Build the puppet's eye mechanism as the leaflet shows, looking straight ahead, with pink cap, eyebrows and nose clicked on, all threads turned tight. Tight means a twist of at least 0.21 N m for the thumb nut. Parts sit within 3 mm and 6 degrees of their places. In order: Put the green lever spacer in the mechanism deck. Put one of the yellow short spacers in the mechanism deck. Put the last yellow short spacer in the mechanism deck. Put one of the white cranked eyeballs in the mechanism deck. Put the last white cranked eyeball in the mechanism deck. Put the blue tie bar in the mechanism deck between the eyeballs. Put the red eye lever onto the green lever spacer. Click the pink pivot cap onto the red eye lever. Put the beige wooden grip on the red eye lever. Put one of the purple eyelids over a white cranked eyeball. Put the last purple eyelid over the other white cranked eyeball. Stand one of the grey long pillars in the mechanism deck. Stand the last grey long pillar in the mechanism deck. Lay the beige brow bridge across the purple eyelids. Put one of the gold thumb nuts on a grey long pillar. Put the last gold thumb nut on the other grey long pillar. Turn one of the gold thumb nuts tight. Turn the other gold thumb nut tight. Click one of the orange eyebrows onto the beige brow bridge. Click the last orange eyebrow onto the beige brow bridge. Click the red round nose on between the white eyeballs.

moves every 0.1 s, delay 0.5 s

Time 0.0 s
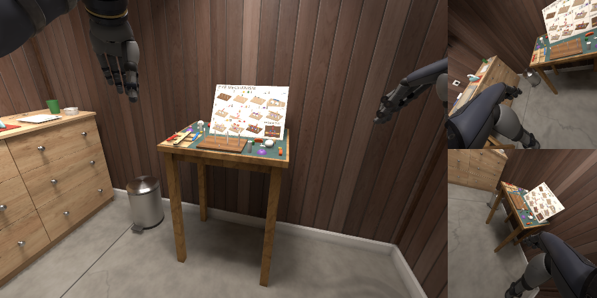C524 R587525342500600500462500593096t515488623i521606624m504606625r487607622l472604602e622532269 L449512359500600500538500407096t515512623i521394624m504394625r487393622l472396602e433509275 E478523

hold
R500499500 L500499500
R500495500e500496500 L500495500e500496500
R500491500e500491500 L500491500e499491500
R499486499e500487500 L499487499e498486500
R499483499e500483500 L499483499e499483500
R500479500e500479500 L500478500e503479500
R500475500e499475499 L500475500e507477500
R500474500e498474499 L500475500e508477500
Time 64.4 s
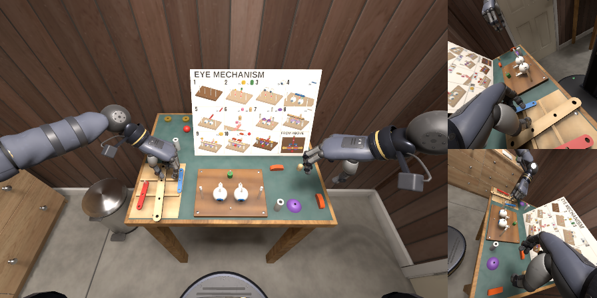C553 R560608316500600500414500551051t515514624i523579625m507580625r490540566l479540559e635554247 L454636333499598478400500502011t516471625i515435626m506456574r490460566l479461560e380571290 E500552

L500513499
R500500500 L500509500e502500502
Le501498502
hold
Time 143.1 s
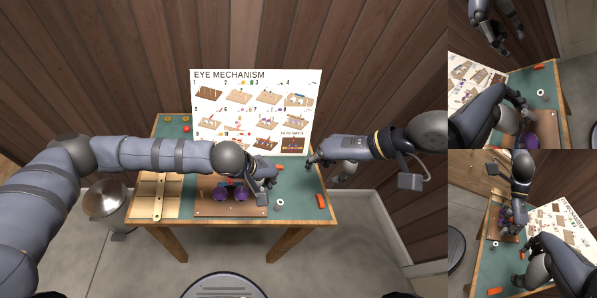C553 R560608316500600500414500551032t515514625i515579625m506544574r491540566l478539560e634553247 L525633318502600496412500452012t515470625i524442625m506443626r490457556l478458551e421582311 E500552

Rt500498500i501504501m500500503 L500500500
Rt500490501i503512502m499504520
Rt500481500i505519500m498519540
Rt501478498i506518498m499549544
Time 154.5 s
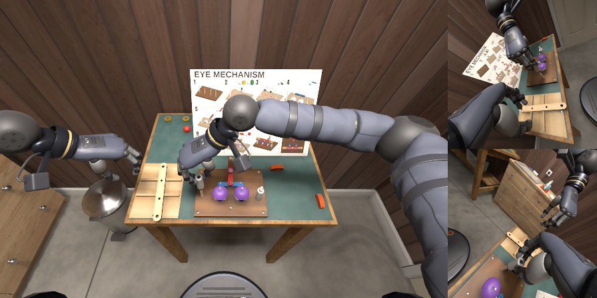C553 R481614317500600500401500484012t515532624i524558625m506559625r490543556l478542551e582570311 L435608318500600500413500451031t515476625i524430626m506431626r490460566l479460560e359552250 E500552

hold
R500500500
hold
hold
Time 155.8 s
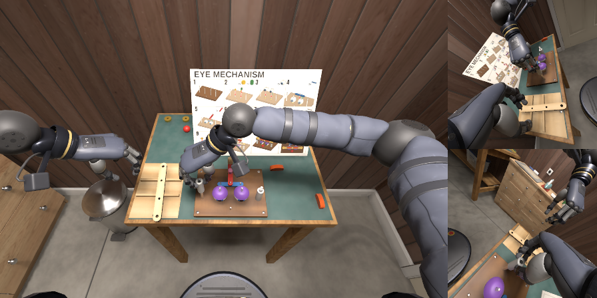C553 R480621318500600498401500484012t515532624i524558625m506559625r490543556l478542551e581573310 L435608318500600500413500451031t515476625i524430626m506431626r490460566l479460560e358552250 E500552

R500505500
hold
hold
Rt501509498i499496498m500497499 L503502503500504500500
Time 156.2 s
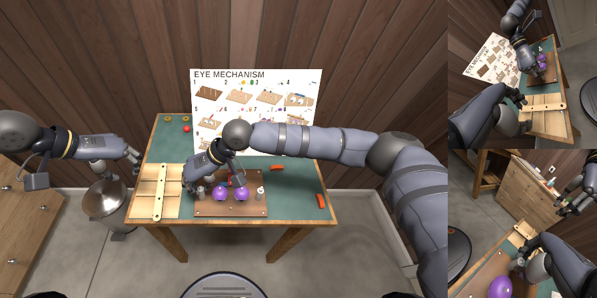C553 R480633318500600498401500484012t515532624i524558625m506559625r490543556l478542551e581579308 L435608318500600501413500451031t515476625i524430626m506431626r490460566l479460560e358552250 E500552

Rt500503500i500499500m500499500 L507507506500508500500
R500500500t500499500i500501500m500501500 L511523510499513500500
Rt500498500i500502500m500502500 L514538512499516500500e509513534
Rt500497500i500503500m500503500 L516545513500517501500
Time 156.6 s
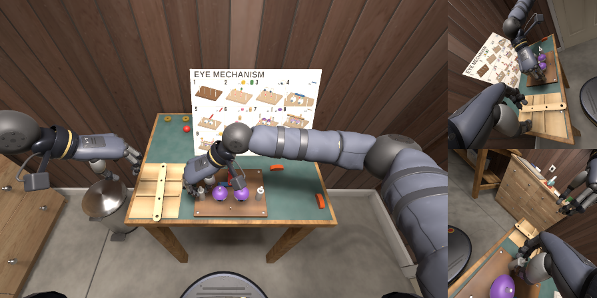C553 R480634318500600498401500484012t515532624i524558625m506559625r490543556l478542551e581580308 L435608318500600501413500451031t515476625i524430626m506431626r490460566l479460560e358552250 E500552

Rt500496500i500504500m500504500 L515544513501517501500
Rt500495500i500508500m500506500r500500503l501498502 L514541511500516500500
R500497499t500497500i500507500m500505500r500499504l500499503 L512536509500513500500
R500486499r500498507l501498506 L508528506501509500500
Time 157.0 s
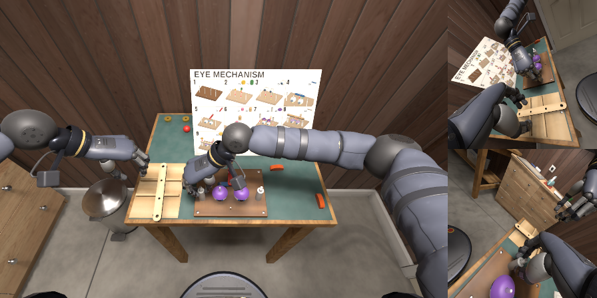C553 R480634318500600498401500484015t515530625i524559625m506561625r490543556l478542551e581580308 L439617321500600499406500467031t515476625i524430626m506431626r490460566l479460560e361556260 E500552

R502474500m500502500 L503520503
R511465500500503500500r500500503l500500503 L501510500500501500500
R523463499500506500500r500500502l500500502
R537472499500509500500r500500502l500500502e538481488
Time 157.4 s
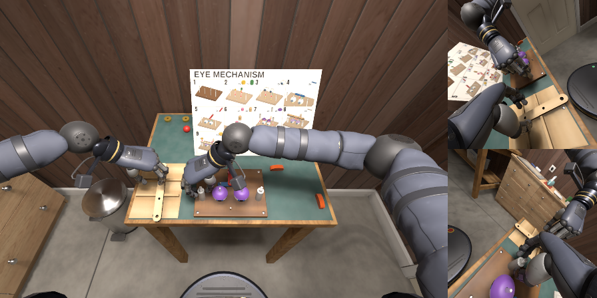C553 R480634318500600498401500484025t515525625i524565625m506566625r490543558l478541552e581580308 L444633326500600499401499487031t515476625i524430626m506431626r490460566l479460560e366563271 E500552

R548485499500512500500e546485479
R552492500500513500500r500499501e550489471
R552493499500513500500r500499501
R551493499500513499500
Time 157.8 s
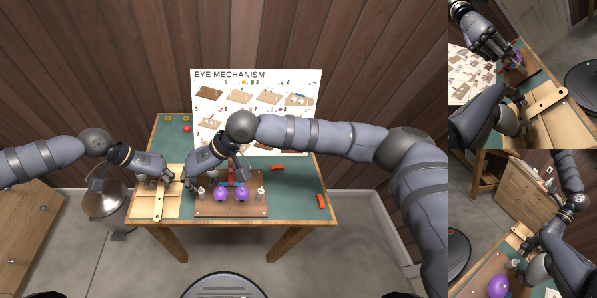C553 R484623317500600498401500487029t515525625i524568625m506569625r490541563l478540558e583576308 L446640327500600499400499493031t515476625i524430626m506431626r490460566l479460560e369567275 E500552

R551493499500513499500
R551493499500513500500
R552493499500513500500
R552493499500512499500
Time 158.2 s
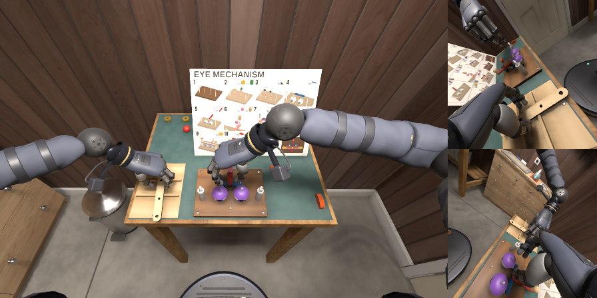C553 R503616317499600499400499504029t515525625i524568625m506569625r490540565l478539559e602569300 L446640327499600500400499493031t515476625i524430626m506431626r490460566l479460560e369568275 E500552

R552493500500512499500
R551493500500513500500
R549493499500513500500
R543494499500511499500
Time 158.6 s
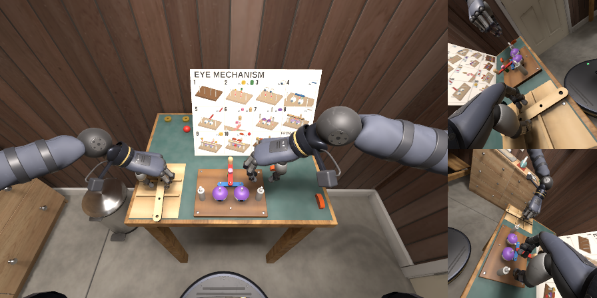C553 R526613316499600500403499524029t515525625i524568625m506569625r490540566l478539559e620565282 L446640327499600500400499493031t515476625i524430626m506431626r490460566l479460560e369567275 E500552

R533495500500508499500
R518498500500504500500
hold
R500500500
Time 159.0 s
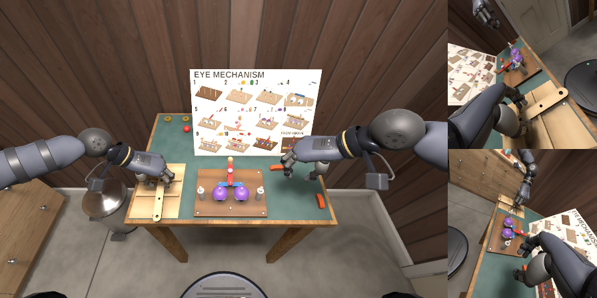C553 R548610316499600500409499542029t515525625i524568625m506569625r490540566l478539559e631558260 L446640327499600500400499493031t515476625i524430626m506431626r490460566l479460560e369567276 E500552

hold
L500500500
L500503499
L500507499
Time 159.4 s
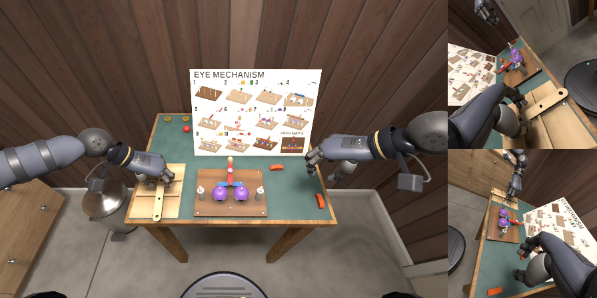C553 R560608316500600501414499551029t515525625i524568625m506569625r490540566l478539559e634553247 L446640327499600500400499493031t515476625i524430626m506431626r490460566l479460560e369567276 E500552

L500510499
L500511499
L501509500
R500500500 L501506500
hold
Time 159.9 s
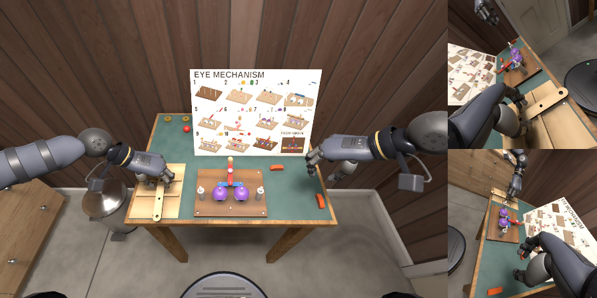C553 R560608316500600500414500551029t515525625i524568625m506569625r490540566l478539559e634553247 L446641327499600500400499493031t515476625i524430626m506431626r490460566l479460560e369568276 E500552

hold
hold
Lt500494500i500506500m500506500
hold
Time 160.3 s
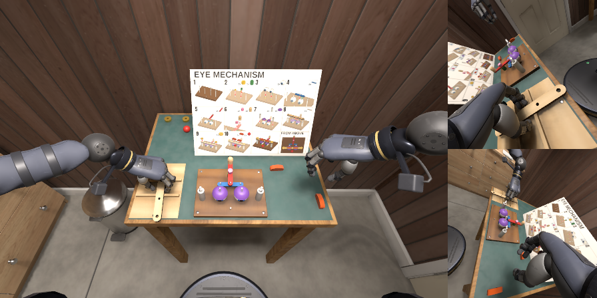C553 R560608316500600500414500551029t515525625i524568625m506569625r490540566l478539559e635553247 L446645327499600500400499493031t515476625i524430626m506431626r490460566l479460560e370569276 E500552

Lt500494500i500507500m500506500
Lt500499499i500507499
Lt500493498i499504499m500504498
Lt501481494i498507497m500508496r500500497l500500498
Lt503471490i498511496m499512494
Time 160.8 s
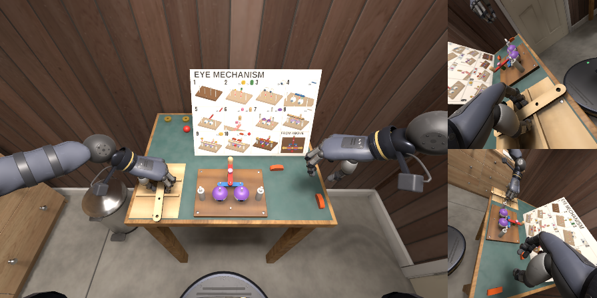C553 R560608316500600500414500551029t515525625i524568625m506569625r490540566l478539559e635553247 L446646327499600500400499493025t515474625i524433626m506434626r490460566l479460560e370570276 E500552

Lt503470489i498513495m499513494r500500497l501500497
L500494500i498514495r500500497
L500485500r500500497l501499498
L500471500r500500497l500500498e495485498
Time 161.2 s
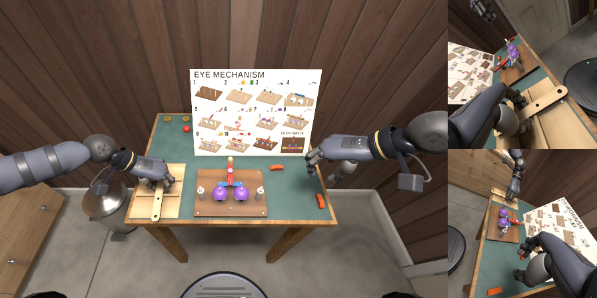C553 R560608316500600500414500551029t515525625i524568625m506569625r490540566l478539559e634553247 L446646327499600500400499493020t515473625i524438626m506437626r490460566l479460560e370570276 E500552

L501457499r500500497l500500498
L510454498500493500500
L524463496500482500500r500499497l500499498
L533477495500474500500
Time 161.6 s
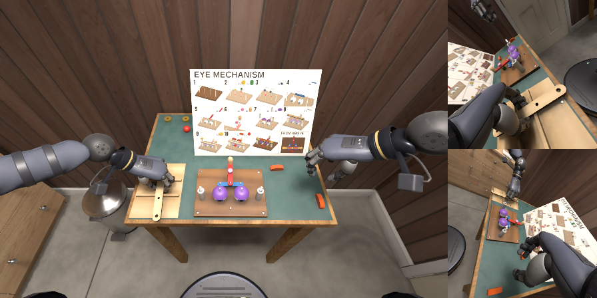C553 R560608316500600500414500551029t515525625i524568625m506569625r490540566l478539559e634553247 L446644327499600500400499493018t515470624i524437625m506437625r490460562l479460556e370569276 E500552

L537490494500472500500
L537498494500472500500r500499499l500499498
L538500494500471500500
L538499495500470499500
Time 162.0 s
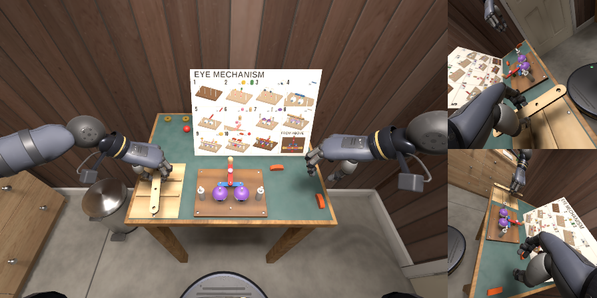C553 R560608316500600500414500551029t515525625i524568625m506569625r490540566l478539559e635553247 L451626326499600500402499481018t515470624i524437625m506437625r490460559l479460554e367562275 E500552

L540500495500468499500r499499499
L542500495501466500500
L544499494501466500500
L545499494501466500500
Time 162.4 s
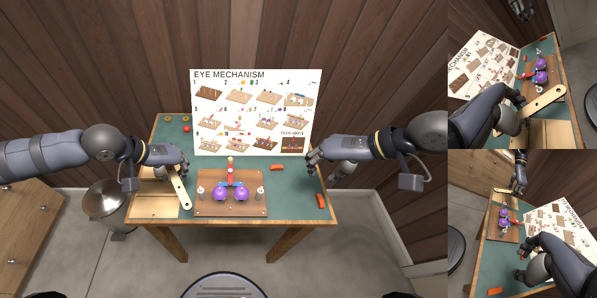C553 R560608316500600500414500551029t515525625i524568625m506569625r490540566l478539559e634553247 L464623323498600500415498448018t515470624i524437625m506437625r490459557l478459552e370563279 E500552

L541500494500467500500
L537501494500471501500
L526505495500479501500
L515509497500488501500
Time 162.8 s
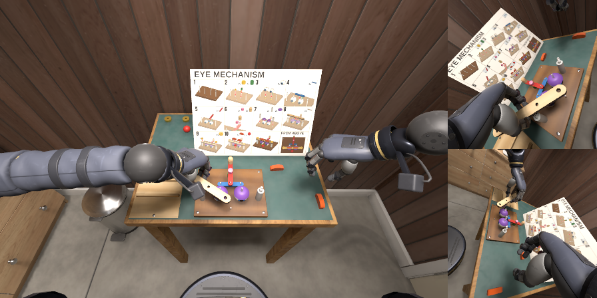C553 R560608316500600500414500551029t515525625i524568625m506569625r490540566l478539559e635553247 L482623321499600500448499415018t515470624i524437625m506437625r490458556l478458551e385575294 E500552

L505508499500495500500
L501504500
L500501500500500500500
hold
